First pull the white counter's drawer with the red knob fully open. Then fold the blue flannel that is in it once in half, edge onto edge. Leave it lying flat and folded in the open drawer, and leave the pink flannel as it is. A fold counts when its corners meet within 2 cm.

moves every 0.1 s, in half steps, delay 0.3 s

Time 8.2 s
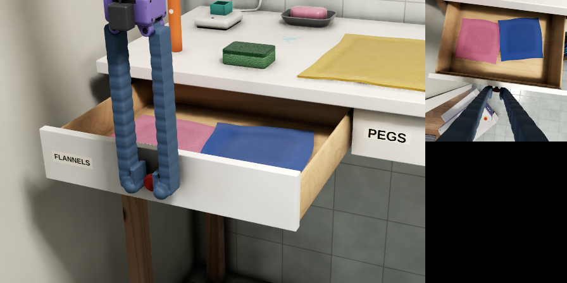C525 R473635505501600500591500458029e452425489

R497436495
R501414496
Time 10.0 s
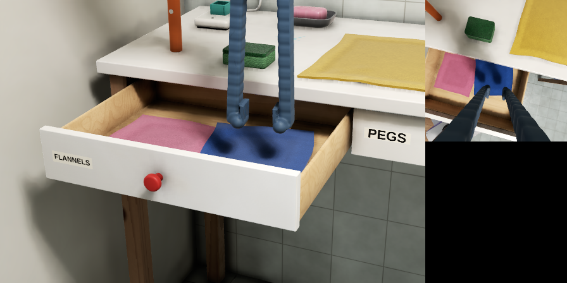C525 R525624541499600501596501471053e464446494

R514502510503498497500
hold
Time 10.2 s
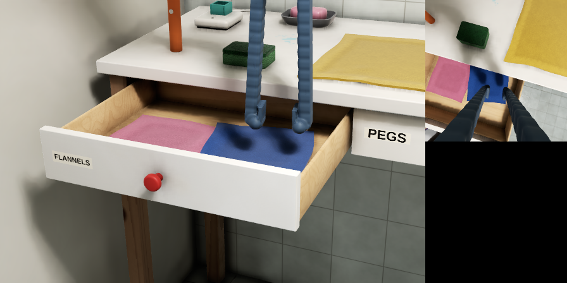C525 R532627547499600502597501474053e466453496

hold
hold
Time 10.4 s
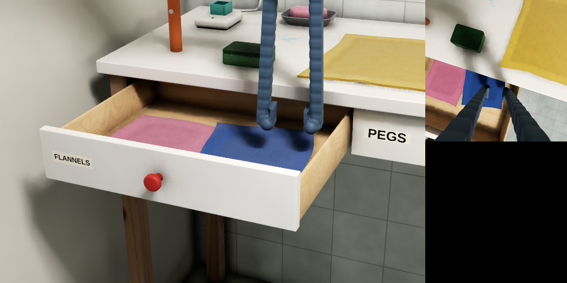C525 R535628549500600502597501476053e467455496

R504506501
R508518502501498498500
